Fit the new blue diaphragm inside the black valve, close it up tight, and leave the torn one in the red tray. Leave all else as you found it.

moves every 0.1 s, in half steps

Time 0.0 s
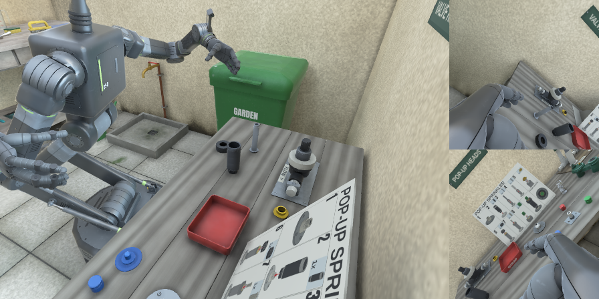C536 R413578357588523542538520410096t515488623i521606624m504606625r487607622l472604602e336627397 L498570494493531405403476499096t515512623i521394624m504394625r487393622l472396602e434588593

hold
B502500496
B508500487
R502500499 B517501473
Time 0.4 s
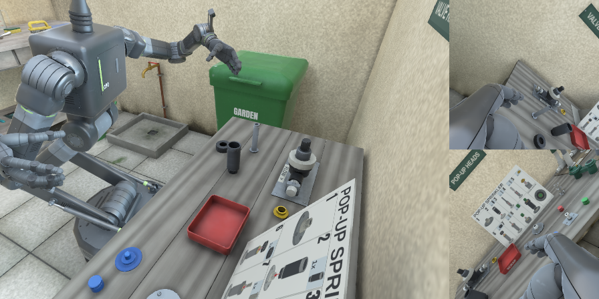C536 R412578357588523541537520409096t515488623i521606624m504606625r487607622l472604602e336627398 L499570491491531405403476501096t515512623i521394624m504394625r487393622l472396602e437588592

B526501460
B533500448
B539500439
B543500432
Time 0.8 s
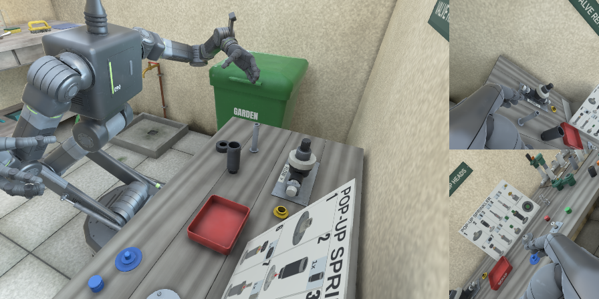C536 R407578349594523525520520404096t515488623i521606624m504606625r487607622l472604602e338627402 L516570467475531408405476518096t515512623i521394624m504394625r487393622l472396602e467588579

B546500427
B547499424
B547499425
B545499428
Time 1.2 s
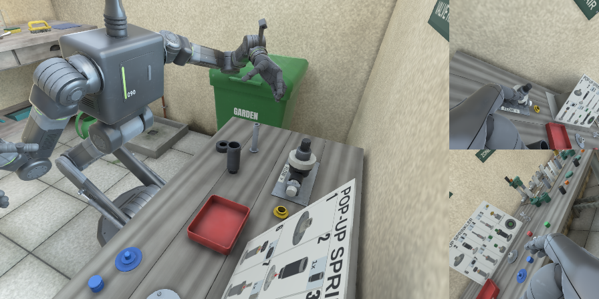C536 R398578341597523503498520402096t515488623i521606624m504606625r487607622l472604602e343627409 L531570432455531416411476539096t515512623i521394624m504394625r487393622l472396602e507588553

B542500433
B537500441
B531500450
B524500461
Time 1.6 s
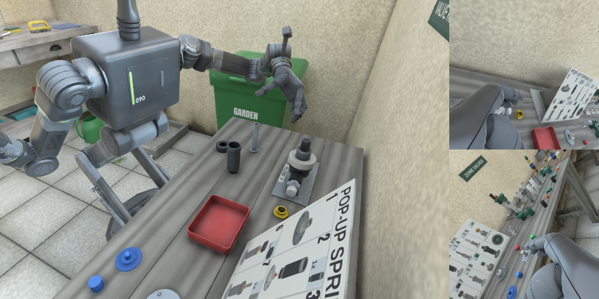C536 R390578337596523487482520404096t515488623i521606624m504606625r487607622l472604602e348627413 L537570404442531425419476553096t515512623i521394624m504394625r487393622l472396602e535588525

B516500475
B507500489
hold
hold
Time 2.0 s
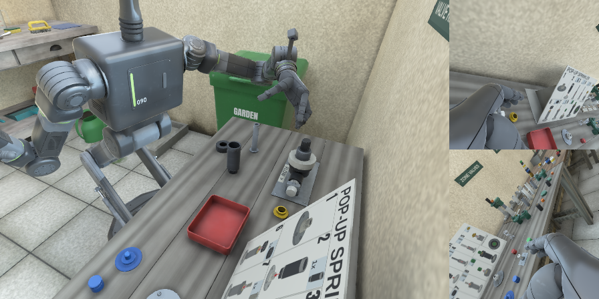C536 R389578336596523484479520404096t515488623i521606624m504606625r487607622l472604602e349627413 L537570398439531427420476556096t515512623i521394624m504394625r487393622l472396602e542588516

B500500500
R503500497
R508502493500498500500
R516502491499494498500e507506483
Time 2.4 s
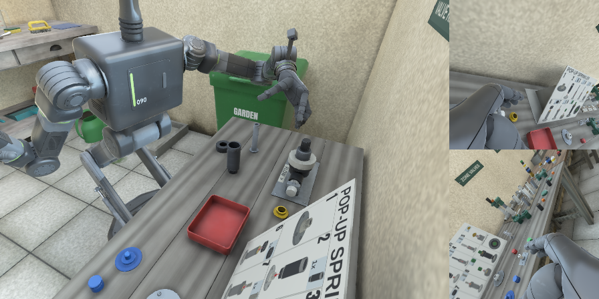C536 R390578336596523485480520404096t515488623i521606624m504606625r487607622l472604602e349627413 L537570398439531427420476556096t515512623i521394624m504394625r487393622l472396602e541588517

R523502486499492496500e512510473
R530502482497490497500e514512464
R538502480497488499500e516514457
R547502476496484499500e520512450
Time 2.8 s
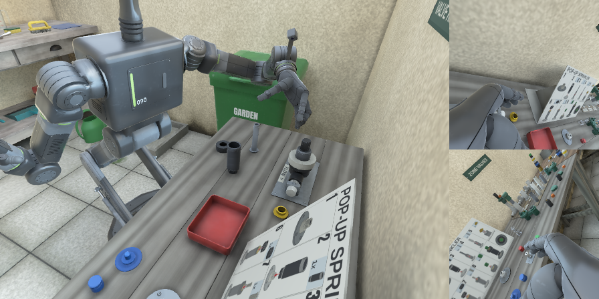C536 R396579332597521492488519403096t515488623i521606624m504606625r487607622l472604602e352629406 L537570398439531427420476555096t515512623i521394624m504394625r487393622l472396602e542588516

R555500474496482499500e523512442
R563496473494480500500e525512435
R569492474492478501500e530510429
R579488477492476501500e534506424
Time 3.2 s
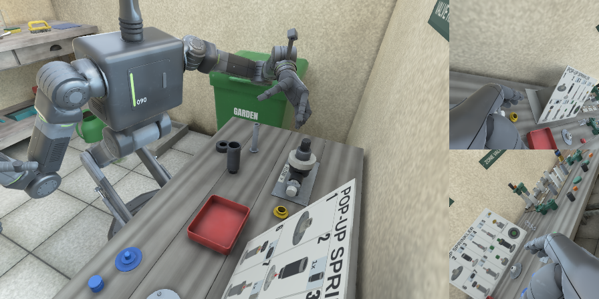C536 R409578328598521505503514401096t515488623i521606624m504606625r487607622l472604602e357632394 L537570398439531427420476555096t515512623i521394624m504394625r487393622l472396602e542588517

R589482482490474501500e539502418
R598476490490472501500e542496415
R603468500490468501500e545490412
R605462514490464501500e548484413
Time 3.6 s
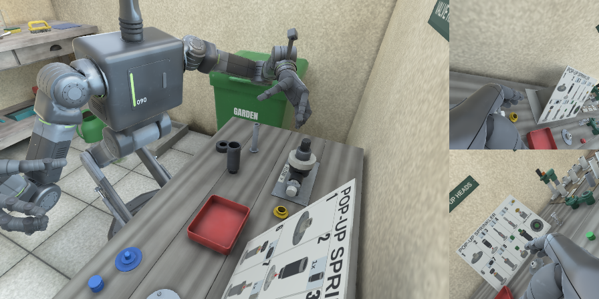C536 R429573327594522524523507403096t515488623i521606624m504606625r487607622l472604602e365631377 L537570398439531427420476555096t515512623i521394624m504394625r487393622l472396602e542588516

R607456526490462501500e550478413
R607454537489462504500e550472413
R601454545487464506500e550464413
R596456551485466511500e548456415
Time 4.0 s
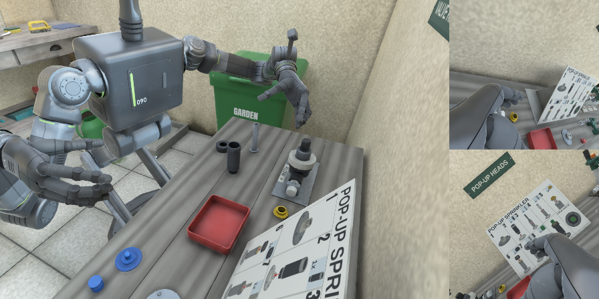C536 R449564336584528546547501412096t515488623i521606624m504606625r487607622l472604602e375626360 L537570398439531427420476555096t515512623i521394624m504394625r487393622l472396602e542588517

R589460553483468514500e545446418
R581466556480470517500e542440421
R573474556481472519500e537436427
R563480553480476521500e531430433
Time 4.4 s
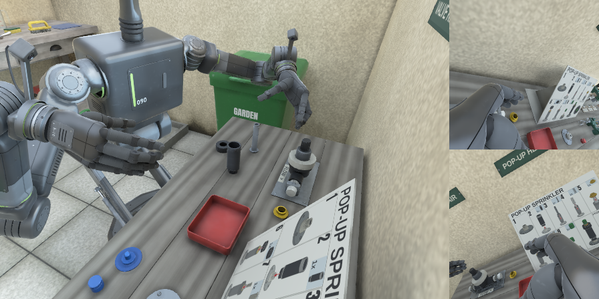C536 R464559347570544557564497423096t515488623i521606624m504606625r487607622l472604602e384614344 L537570398439531427420476555096t515512623i521394624m504394625r487393622l472396602e542588516

R553486548478480524500
R545494542478486524500
R536500535479490526500e514422453
R529506526479494526500e505420458
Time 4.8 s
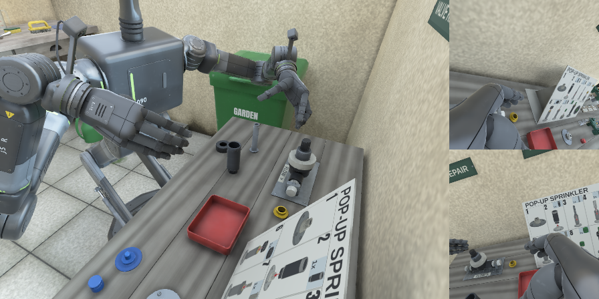C536 R472559355555564554572498430096t515488623i521606624m504606625r487607622l472604602e389599333 L537570398439531427420476555096t515512623i521394624m504394625r487393622l472396602e542588517

R522510516479496526500e499420465
R516514510481500525500e497426472
R509514501483504524500e493428477
R504516494482506523500e488432483
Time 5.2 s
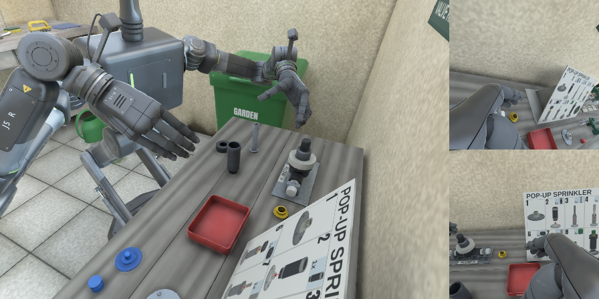C536 R475563356542579545571501430096t515488623i521606624m504606625r487607622l472604602e388584327 L537570398439531427420476556096t515512623i521394624m504394625r487393622l472396602e542588516

R500516487484508522500e485438486
R494516483485510519500e482442491
R491514478487512519500e481448493
R488512476488512516500e482454497
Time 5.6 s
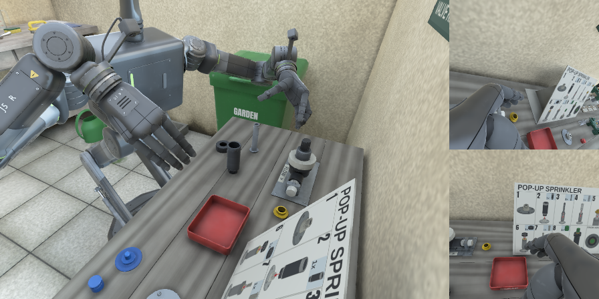C536 R474566351534588534566503425096t515488623i521606624m504606625r487607622l472604602e385572325 L537570398439531427420476556096t515512623i521394624m504394625r487393622l472396602e542588516

R486510477490512516500e485460499
R486510477492510513500e481466500
R487510479493510511500e482470502
R488508481494510508500e484476503
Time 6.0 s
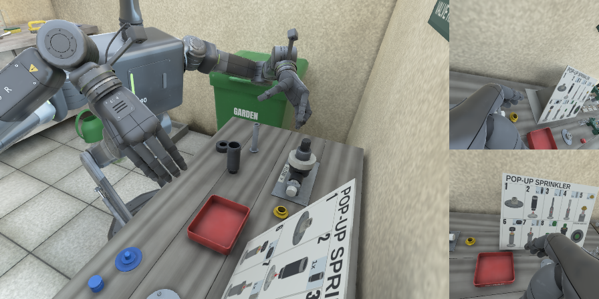C536 R471569347528592526560505420096t515488623i521606624m504606625r487607622l472604602e381565325 L537570398439531427420476556096t515512623i521394624m504394625r487393622l472396602e542588516

R488506483496508508500e486480502
R489506487496506508500e490484501
R491504490497506505500e496490501
R494500494e496494501
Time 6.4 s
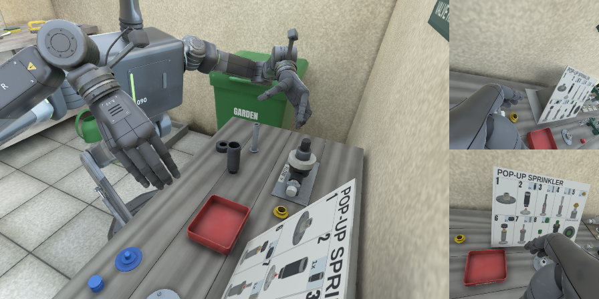C536 R469570344525594523556505417096t515488623i521606624m504606625r487607622l472604602e379562325 L537570398439531427420476555096t515512623i521394624m504394625r487393622l472396602e542588516

Re496496501
hold
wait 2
Ri499500500m500493500r500499500
Ri497500500m500467494r500480501l501492504
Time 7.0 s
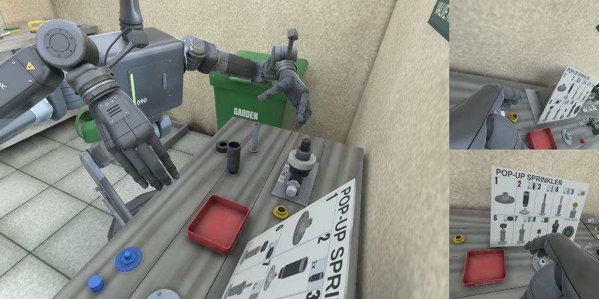C536 R469570343525594523556505417096t515488623i521606624m504606625r487607622l472604602e379562325 L537570398439531427420476556096t515512623i521394624m504394625r487393622l472396602e542588516

Ri495500500m501445473r501448487l503463506
Rm502451457r502439457l507440486
Ri497500500m501475462r502461448l506449460
Rr502488463l507477456
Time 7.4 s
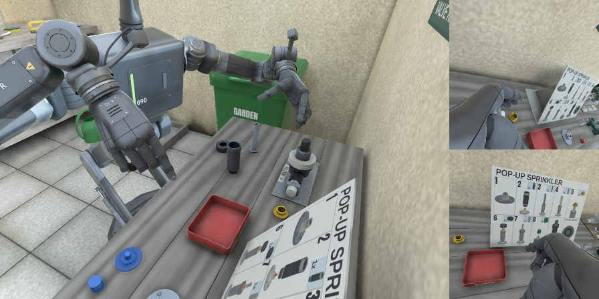C536 R469570343525594523556505417072t515488623i516604624m505545584r489541582l479542588e379562325 L537570398439531427420476556096t515512623i521394624m504394625r487393622l472396602e542588516

Rm501498493r501499489l501496476
Rm501499495r500500498l500500492
R503500501t500502501i500493502r500500497l500501495 L500500500499502498500t500498501i500502501m500503500r500503500l500502501
R518506503t500508501i500488501 L504500499498510492500t500496501i500505501m500505500r500505500l500503502
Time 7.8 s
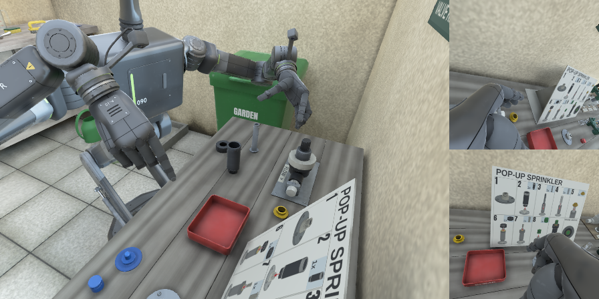C536 R469570344525594523556505417070t515488623i515603624m506543575r490540568l479539562e379562325 L537570398439531427421476556096t515511623i521395624m504395625r487394622l472396603e542588516

R540512506499500496500t500512501i500485501 L510502497496522482500m500505500r500505500
R570520509500498494500t500513501i500489500 L517502494495536470500t500495501i500502501m500501500l500502501
R590526511501498491500i500489500 L520504491492544463500t500498500m500501500
R600530512501498489500i500488500 L522504489491550459500i500501500
